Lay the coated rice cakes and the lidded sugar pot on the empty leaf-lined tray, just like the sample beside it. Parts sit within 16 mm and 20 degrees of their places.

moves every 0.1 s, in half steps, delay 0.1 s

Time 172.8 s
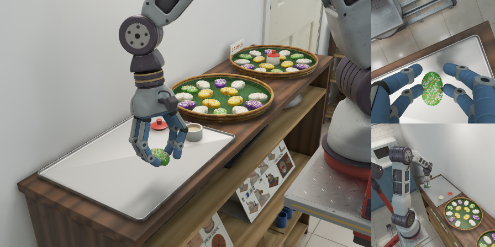C528 R486618438511598481415499447031t518477647i518523647m482523647r482477647e549494455

R554500602502540499500
R554500602502540499500
R553500603502540499500
R553500603500540500500m500498499
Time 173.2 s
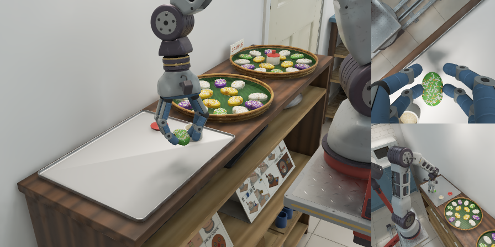C528 R496619458505598479404499473031t518477647i518523647m482523647r482477646e559489463

R554502602500540500500
R554500602502540499500
R554500602502540499500
R554500602502540499500
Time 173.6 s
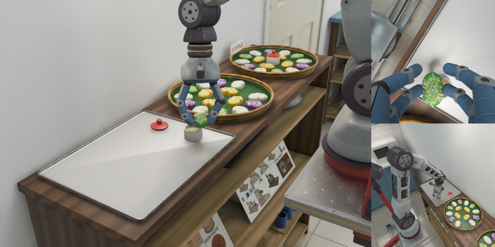C528 R506619480499597478400499502031t518477647i518523647m482523646r482477646e567487470

R554500602502542499500
R554500602502542499500m500499500
R553500603502540499500
R553500603502540499500
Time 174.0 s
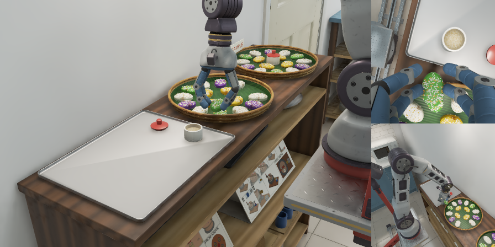C528 R517619501493597479405500531031t518477647i518523647m482523646r482477646e573487477

R552500602502540499500
R553500601502542499500
R553500601502540499500r500501500
R554502602500540500500
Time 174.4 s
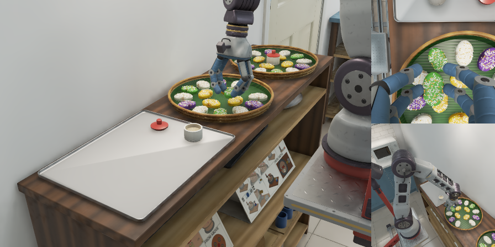C528 R527618522487597482418500557031t518477647i518523647m482523647r482477646e576487484

R554504602500540500500
R552510599502540499500
R546518588502538499500
R538526574502534499500m500498500r500502500
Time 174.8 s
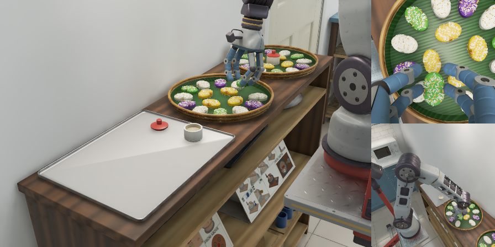C528 R538619543482597486437500578031t518477647i518523647m482523647r482477647e579490494

R527532550502528499500
R515534529502520499500
R506522511
hold
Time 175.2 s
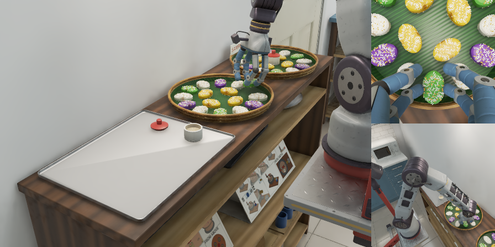C528 R543625554480598490454500589031t518477647i518523647m482523647r482477647e580493503

R500500500500500500500
hold
Rr500502499
R499502498
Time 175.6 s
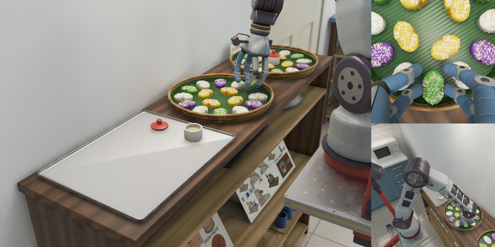C528 R543627555480598490455500589031t518477647i518523647m482523647r482477647e580494504

R499510498
R499518498
R499520498m500498499
R499518498
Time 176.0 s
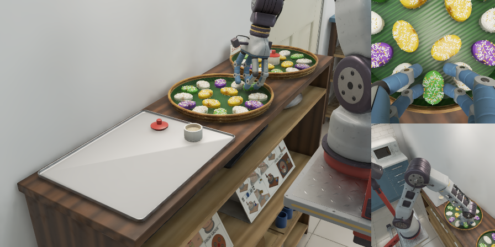C528 R543628555480598490455500589031t518477647i518523647m482523647r482477646e579495505

R500514500
R500510500
hold
R500502500
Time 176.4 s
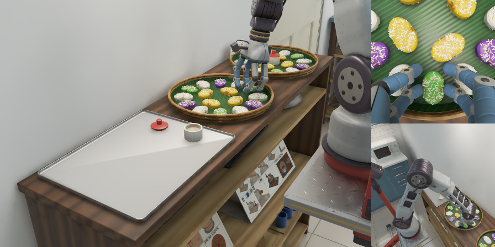C528 R543632555480598490455500589031t518477647i518523647m482523646r482477646e578496507

Rr500501500
hold
Rt500498500i500502500m500501500r500499500
Rt500495500i500506500m500505500r500494500
Rt500495500m500506500r500494500
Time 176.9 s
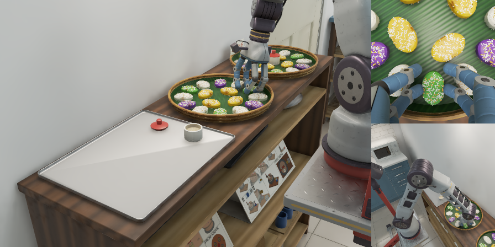C528 R543632555480598490455500589033t518475647i518524647m482524646r482476647e578496507

Rm500505500r500494500
Rr500498500
Rm500501500
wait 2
R500484500t500498500i500502500m500501500r500499500
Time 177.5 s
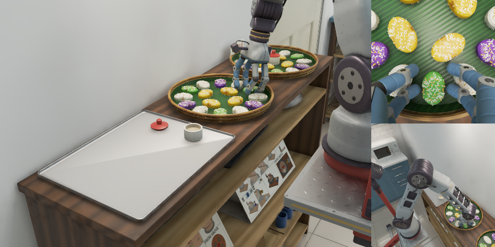C528 R543632555480598490455500589042t518471647i518529647m482529647r482471647e578496507

R499466498
R492448486502492499500i500501500
R479444470502482496500m500501500
R467452447503470495500
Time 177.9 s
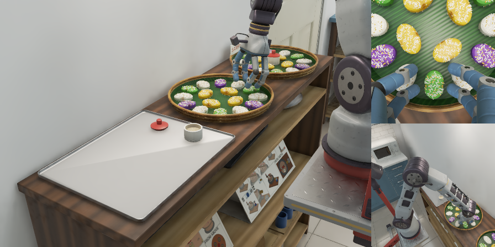C528 R542624553481598490452500588045t518469647i518530647m482530647r482470647e580493502

R457466432503464495500
R450480423503462495500
R447488419503462495500
R446496418503462495500
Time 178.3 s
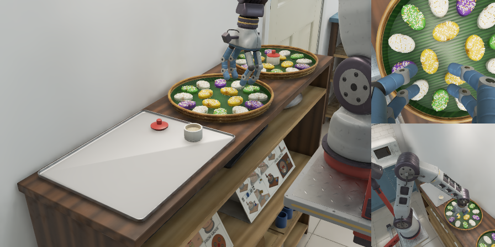C528 R534618539488599489432500573045t518469647i518530647m482530647r482470647e578489491

R448498417505462496500
R447500419505462496500
R447500419505462496500
R447500419505462496500
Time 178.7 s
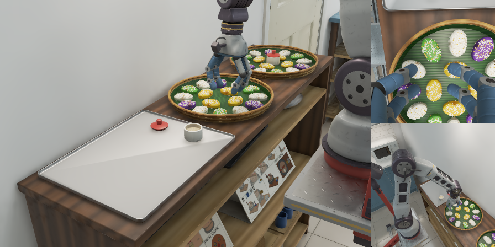C528 R524618522494599491415500552045t518469647i518530647m482530647r482470647e575487482

R449498418506462498500
R449500418506462498500
R446502418504464499500
R447504419504464499500
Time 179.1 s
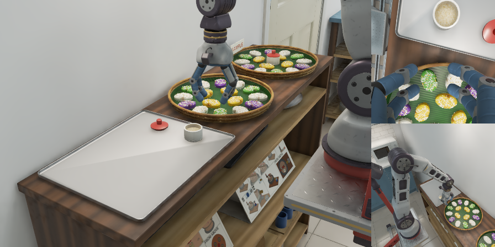C528 R513618505498600494404500527045t518469647i518530647m482530647r482470647e571487475

R450506420504462499500
R453512427506464501500
R459518438506468501500
R472524458503476500500
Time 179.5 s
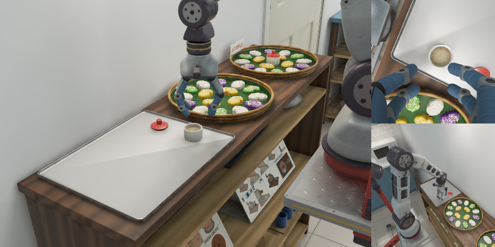C528 R504619490500600498400500502045t518469647i518530647m482530647r482470647e566487470

R485524474503482500500
R493516488
hold
hold
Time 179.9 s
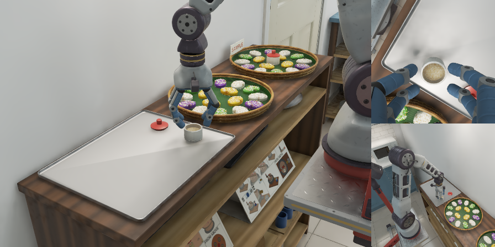C528 R501623485500600500400500492045t518469647i518530647m482530647r482470647e561489468

hold
R500508503t500499500i500502500m500502500r500498500
R498518504
R500526503t500499500
R500524500
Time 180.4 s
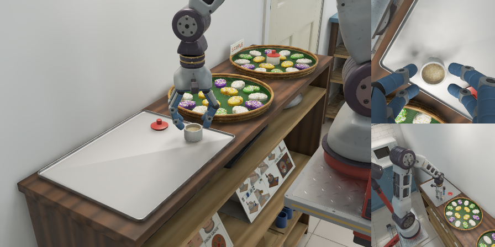C528 R501625485500600500400500492047t518469647i518531647m482532647r482469647e560489469

R500520500
R500516500
hold
R500504500
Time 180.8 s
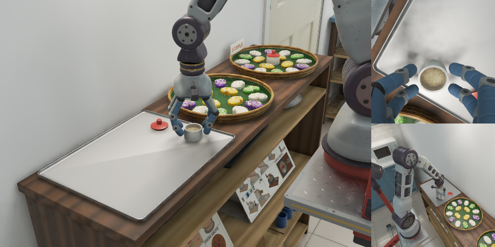C528 R501629485500600500400500492048t518468647i518532647m482532647r482468647e556491470

hold
hold
Rt500503500i500496500m500497500r500504500
Rt500507500i500493500m500493500r500507500
Rt500510500i500490500m500490500r500510500
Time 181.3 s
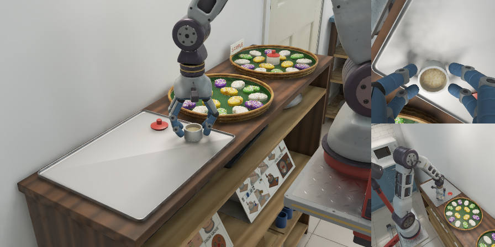C528 R501630485500600500400500492045t518470647i518530647m482531647r482470647e556491470

Rt500504500i500493500r500507500
Rt500503499i500494499m500496499r500505499
Ri500496498r500502499
hold
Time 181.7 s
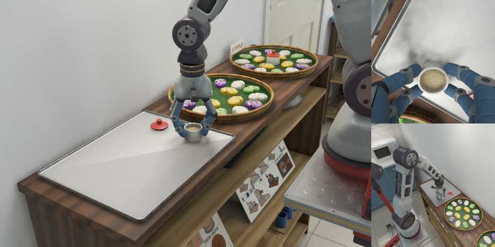C528 R501630485500600500400500492033t518475647i518525647m482524646r482477647e556491470

Ri500497499
hold
hold
R500480500
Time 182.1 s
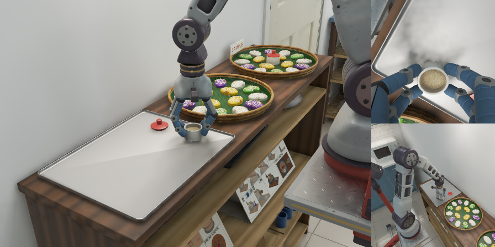C528 R501630485500600500400500492033t518475646i518525646m482524646r482476646e556491470

R501460504
R508442524
R518442546
R529450573i500496499r500503499
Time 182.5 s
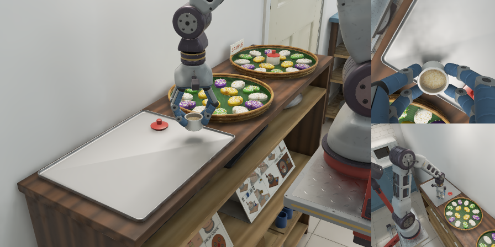C528 R502622488500600500400500492033t518475646i518525646m482524646r482476646e561489469

R535468594t500503499m500497499
R540484606i500495499
R540494606r500503499
R540498606
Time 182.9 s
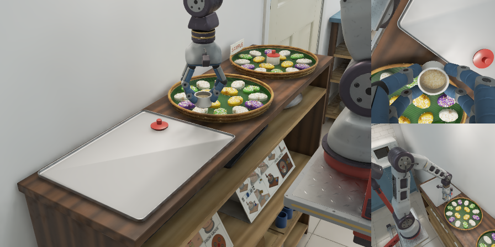C528 R508616507499600499400499492033t518476646i518524646m482524646r482477646e569487473

R541502605
R541506605
R540510603
R535518594
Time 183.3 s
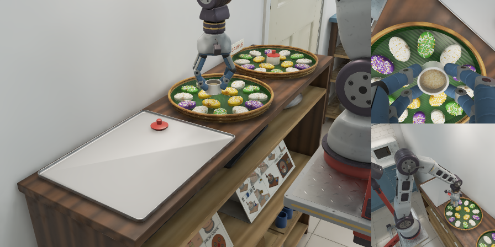C528 R516616529499600499400499492033t518476646i518524646m482524646r482477646e569489482

R530528578
R518534552
R509534528
R503522510
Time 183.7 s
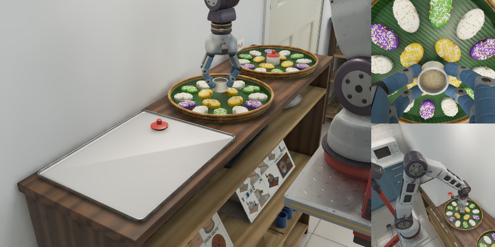C528 R521622543499600499400499492033t518476646i518524646m482524646r482477646e567492492

hold
hold
hold
R500500500
R500504500
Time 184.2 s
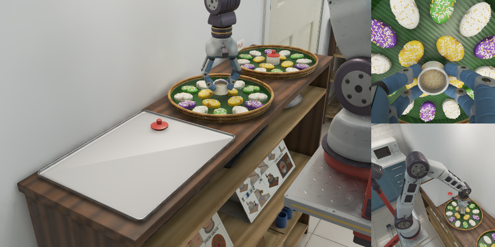C528 R522624544499600500400499492033t518476646i518524646m482524646r482477646e566493494

R499508498
R499512498
R499512498
R499512498
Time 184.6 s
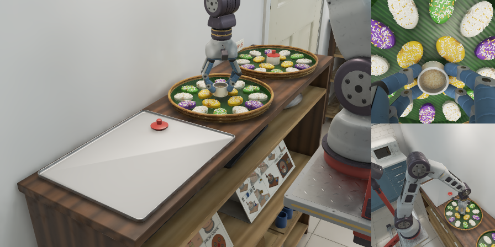C528 R521626543499600500400499492033t518476646i518524646m482524646r482477646e565494495

R499510498
R500510500
R500510500
R500510500
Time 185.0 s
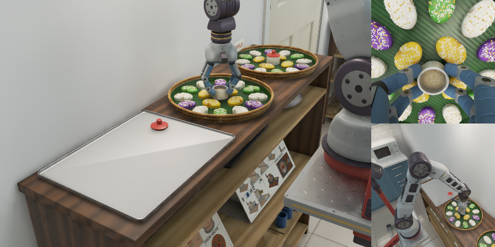C528 R521628543499600500400499492033t518476646i518524646m482524646r482477646e564495496

R500508500
R500508500
R500508500
hold
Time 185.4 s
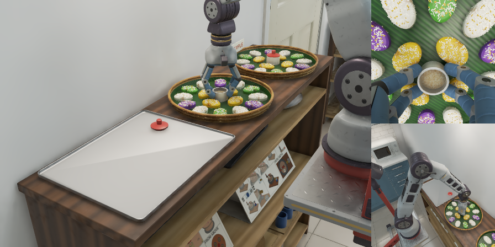C528 R521630543499600500400499492033t518476646i518524646m482524646r482477646e563495497

R500498500
hold
hold
hold
hold
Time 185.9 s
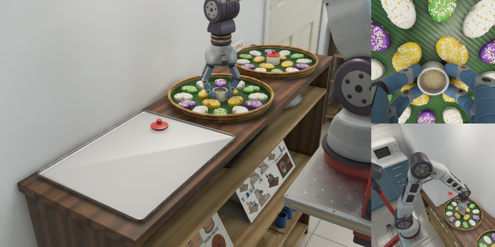C528 R521630543499600500400499492033t518476646i518525647m482524646r482477646e563495497

hold
R500500500t500502500i500498500m500499500r500501500
Rt500499500i500499500m500499500r500501500
Ri500501500m500501500r500499500
Rt500499500
Rt500499500i500501500m500502500r500499500
Rt500499500i500502500r500498500
Rt500497500i500503500m500503500r500497500
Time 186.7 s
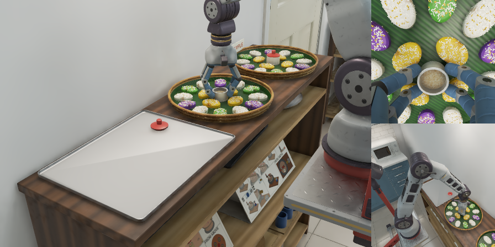C528 R521630543499600500400499492036t519474646i518526647m482525646r482475646e563495497

Rt500498500m500502500
Rt500498500i500502500m500502500r500497500
Rm500502500
Ri500501500
Rt500499500
hold
Rm500501501
hold
R500490500t500499500i500501500m500501500r500498500
R500474500
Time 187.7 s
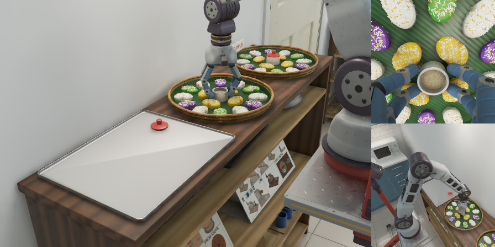C528 R521630543499600500400499492043t519470646i518529647m482530647r482471646e563495497

R490456490502496499500
R472448474502490499500i500501500
R447452455503482500500
R432468442506476501500
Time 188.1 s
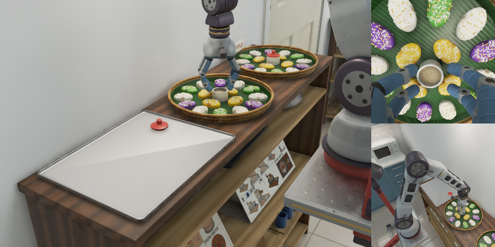C528 R519622541500600501401500489044t519470646i518530647m482530646r482470646e566493492

R420482433506472501500
R417492430504470502500
R417498430504470502500
R419500429505470503500
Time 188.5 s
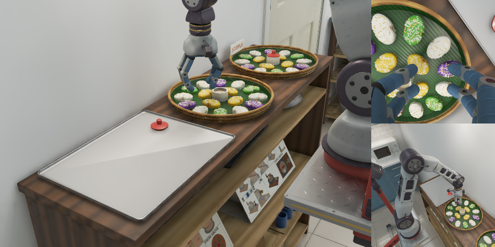C528 R504617528499600504404500471045t519470646i518530647m482530646r482470646e562491484

R416502428505472503500
R416504428505472503500
R423512433504472502500
R432518442502474503500
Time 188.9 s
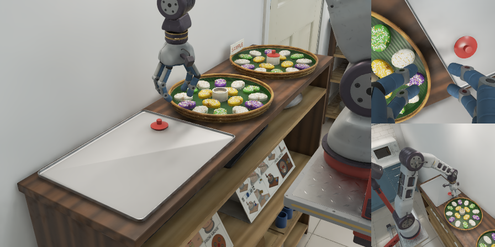C528 R487618513496600508412500452045t519470646i518530647m482530646r482470646e555493478

R448526457502478503500
R468530472502484503500
R483526485501490502500
hold
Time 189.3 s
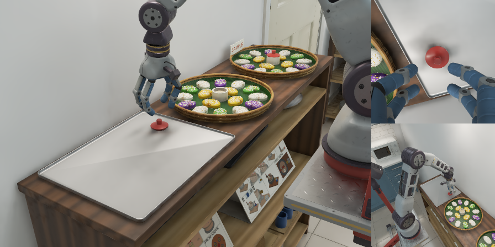C528 R476622504493599509421501439045t519470646i518530647m482530646r482470646e547496476

hold
hold
hold
R498508501t500503500i500496500m500497500r500503500
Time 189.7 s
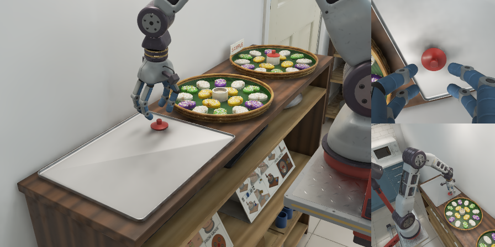C528 R475624503493599509422500437045t519470646i518530647m482530646r482470646e546497476

R495518504t500506500i500495500m500496500r500506500
R495524504t500504500i500495500m500496500
R498522501t500504500i500495500m500496500
R500516500t500504500i500495500m500496500r500504500
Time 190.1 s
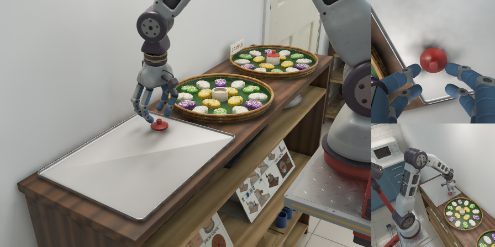C528 R475628503493599509422500437035t519474646i518526647m482526646r482475646e544498476

R500512500t500504500m500496500r500504500
Rt500501500m500499500r500501500
Rt500507498i500488496m500489497r500510497
Rt500501500i500499500m500500501r500500501
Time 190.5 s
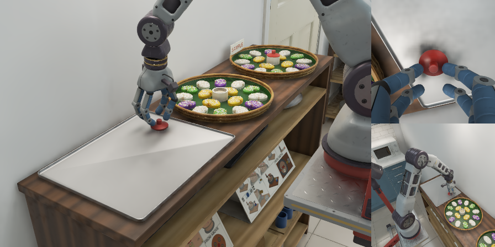C528 R475630503493599509422500437027t519478646i518521647m482523646r482478646e542499477

Rt500502499i500496499m500497499r500503499
Rt500497502i500505502m500503502r500497502
Rt500499501i500501501m500500501r500500501
Rt500503501i500497501m500496501r500503501
Rt500508500m500492500r500505500
Rt500505500i500495500m500495500r500505500
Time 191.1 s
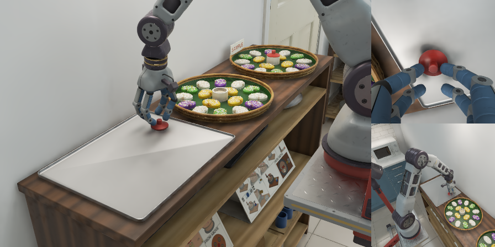C528 R475630503493599509422500437022t519480647i518518647m482519647r482481647e542499477

Rt500505500i500495500m500494500r500505500
Rt500504500r500505500
Rt500503499i500497499m500497499r500503499
Rt500503498i500495497m500496498r500503498
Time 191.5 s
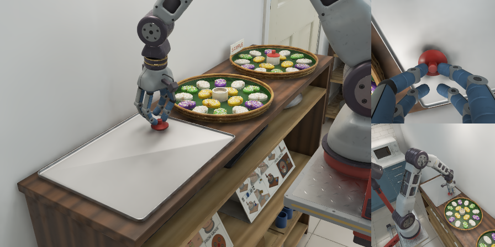C528 R475630503493599509422500437012t519486647i518514647m482512647r482487647e542499477

Rt500505498i500492497m500495498r500504498
hold
hold
R500482500
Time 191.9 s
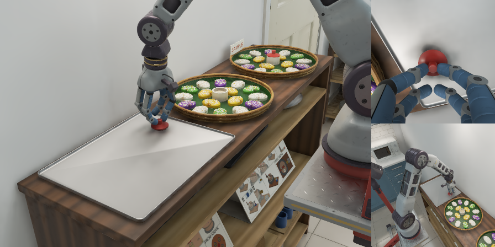C528 R475630503493599509422500437011t519487647i518513647m482508645r482491645e542499477

R501460502
R513438513
R529432528
R551440549
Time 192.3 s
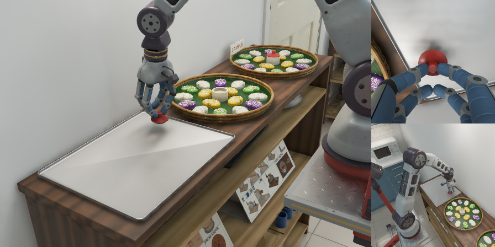C528 R476623504493599509422500437011t519487647i518513647m482507645r482491645e547497476

R568458564500500500500
R578478574
R580490577
R580498580
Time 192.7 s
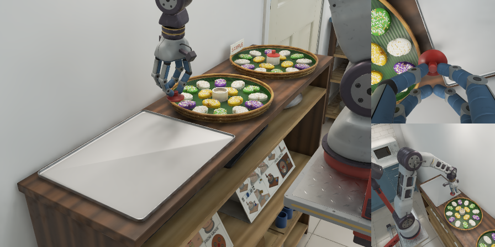C528 R488613516492599509422500437011t519487647i518513647m482507645r482491645e559491478

R582498578
R580500577
R579502575
R573506570
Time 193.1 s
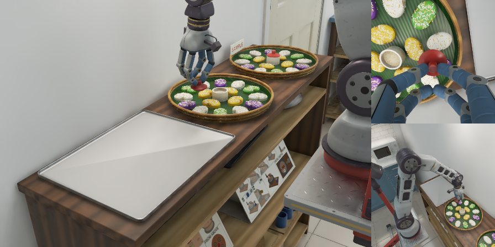C528 R504613533492599509422499437011t519487647i518513647m482507645r482491645e566490483

R564508562
R547512547
R532514531
R517512515
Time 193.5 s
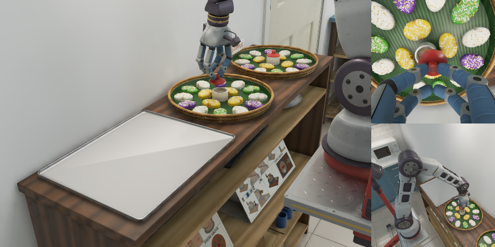C528 R517615545492599509422499437011t519487647i518513647m482507645r482491645e570490488

hold
R500500500
hold
hold
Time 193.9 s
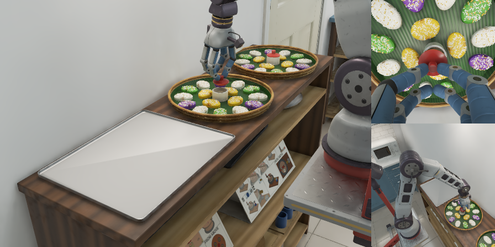C528 R519616547492599509422500437011t519487647i518513647m482507645r482491645e571490489

R499504498
R496508498
R496512498
R499512498
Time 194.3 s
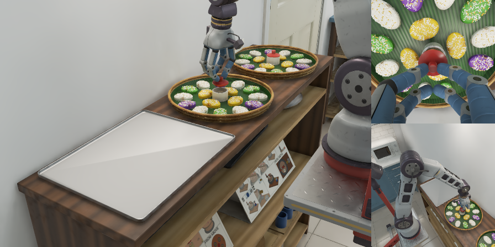C528 R518617547492599509422500437011t519487647i518513647m482507645r482491645e570490489

R499512498
R500510500
R500510500
R500510500
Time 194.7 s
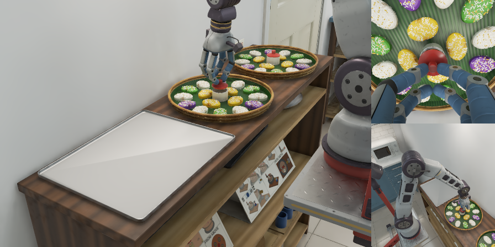C528 R518619547492599509422500437011t519487647i518513647m482507645r482491645e569491490

R500510500
R500510500
R500510500
R500510500
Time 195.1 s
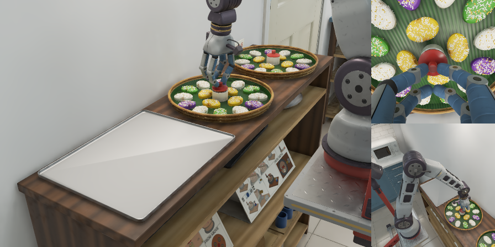C528 R518622547492599509422500437011t519487647i518513647m482507645r482491645e568492492

R500508500
R500508500
R500500500
hold
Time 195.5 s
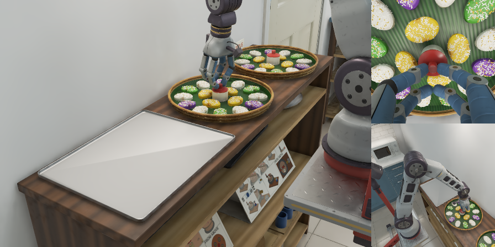C528 R518623547492599509422500437011t518487647i518513646m482507645r482491645e567492492

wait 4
Rt500505498i500494498
Rt500503499i500497499
R500498500t500499500i500500501
R500496500i500501500m500501500r500499500
R500494500t500499500
